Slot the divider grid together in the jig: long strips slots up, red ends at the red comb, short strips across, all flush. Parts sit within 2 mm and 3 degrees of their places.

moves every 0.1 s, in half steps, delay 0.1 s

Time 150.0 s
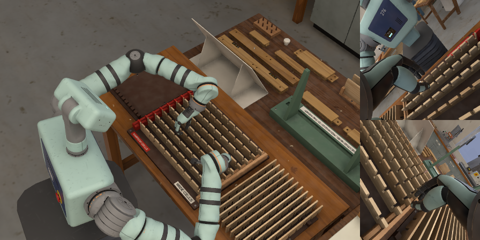C552 R535873479501600500558499582012t512527605i517552605m503551605e509862394 L499860517498600497579503562020t513477605i518444605m504445605e454807556

R540480487500464500500e508488504
R541482484500462500500 L496498501
R539482485500462500500
R538482487500464500500
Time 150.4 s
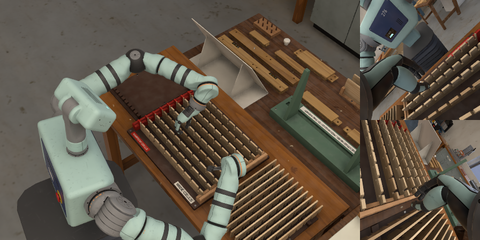C552 R546870475500600501529500596012t512527605i517551605m503551605e511858394 L499859517498600497579504562020t513477605i518444605m504445605e454806556

R534482489500468500500
R524486490499476498500
R515490493499484498500
R506492498
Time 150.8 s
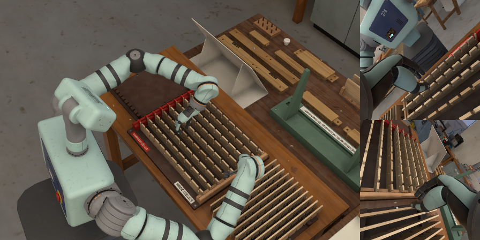C552 R552867473500600501509499600012t512527605i517551605m503551605e514854396 L499859517498600497579504562020t513477605i518444605m504445605e454806556

R500496500500498500500
hold
hold
B500500501
B502497509
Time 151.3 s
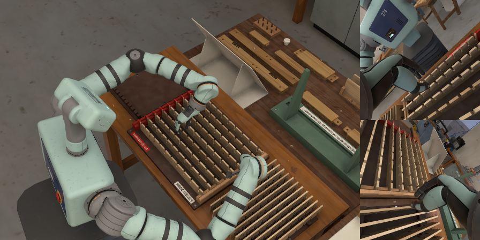C552 R554867473500600501505500600012t512527605i517551605m503551605e515853397 L499859517498600497579504562020t513477605i518444605m504445605e454806556

B506493524
B510489539
B513486552
B515484562
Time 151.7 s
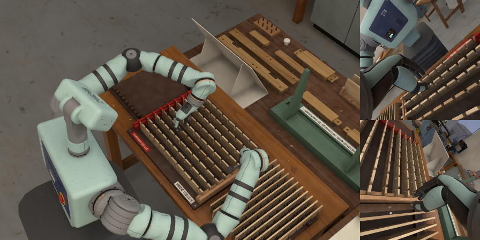C552 R555866482500600500499500600012t512527605i517551605m503551605e521853403 L497859522498600497574504567020t513477605i518444605m504445605e450806558

B516483566
B516483565
B515484560
B513487550
